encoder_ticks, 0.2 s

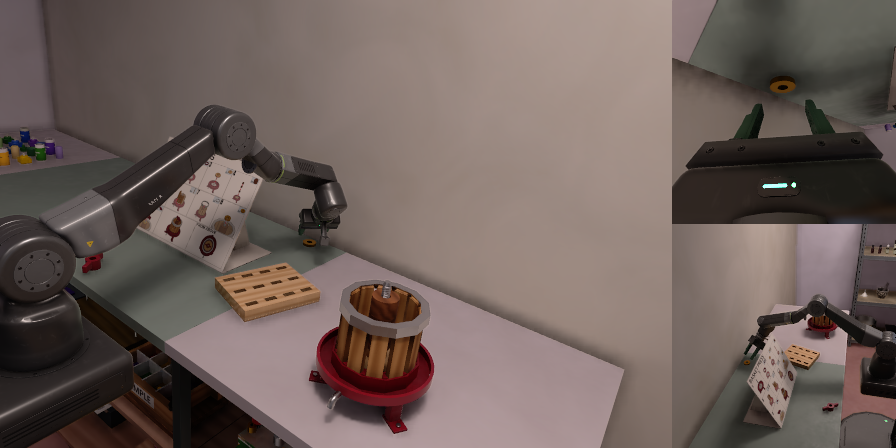R joints 5 72 35 47 55 101, 860 20 54, 43 56 -71, -80 61 0, 60. Torso joints 452. Base. Camera -235 -815 643, 76 52 -38, 60 -79 11
2104,2868,2447,2578,2677,3194,60,452,0,0,2048

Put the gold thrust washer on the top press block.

2103,2871,2445,2579,2675,3192,60,452,0,0,2048
